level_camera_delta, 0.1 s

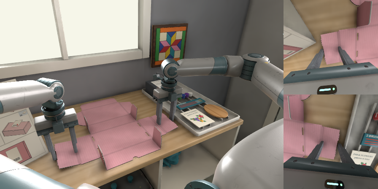R 120 518 748, -1 100 -1, 88 1 48, 63. L -281 517 528, 2 100 1, 88 -2 48, 64. Base. Camera 534, 1 46 89, 100 -1 0

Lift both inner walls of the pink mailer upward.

R488487493498500504500 L512488506502500496500 B500500500
